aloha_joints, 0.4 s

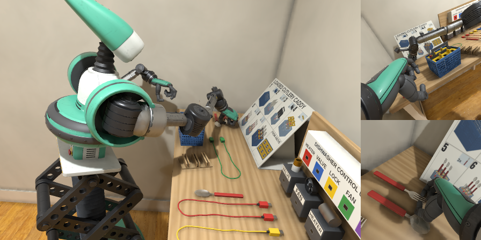R joints 82 -4 -72 44 32 -67 81, 705 58 -3, 9 22 -97, 91 -41 -1, 5, tips 18 31 107, 18 59 108, 6 44 68, -10 40 61, -21 40 55. L joints 3 44 21 131 91 -72 -10, 413 202 115, 7 -49 -87, -73 57 -37, 19, tips 16 -23 107, 17 -71 108, 6 -43 74, -10 -41 66, -21 -40 59. Torso joints 208. Base. Camera -120 -855 583, 45 78 -43, 88 -47 7
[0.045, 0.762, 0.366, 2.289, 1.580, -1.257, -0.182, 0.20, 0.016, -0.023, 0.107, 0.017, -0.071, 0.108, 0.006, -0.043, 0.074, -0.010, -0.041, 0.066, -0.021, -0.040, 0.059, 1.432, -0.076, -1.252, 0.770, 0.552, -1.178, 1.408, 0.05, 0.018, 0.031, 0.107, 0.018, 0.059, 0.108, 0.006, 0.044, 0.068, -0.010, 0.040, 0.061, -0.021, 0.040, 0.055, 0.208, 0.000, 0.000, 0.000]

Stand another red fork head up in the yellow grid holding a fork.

[0.044, 0.761, 0.364, 2.287, 1.579, -1.256, -0.185, 0.21, 0.016, -0.023, 0.106, 0.017, -0.071, 0.108, 0.006, -0.043, 0.074, -0.010, -0.041, 0.065, -0.021, -0.040, 0.059, 1.540, -0.046, -1.369, 0.805, 0.705, -1.200, 1.438, 0.00, 0.017, 0.036, 0.104, 0.019, 0.053, 0.105, 0.006, 0.044, 0.063, -0.010, 0.040, 0.057, -0.021, 0.040, 0.052, 0.209, 0.000, 0.000, 0.000]
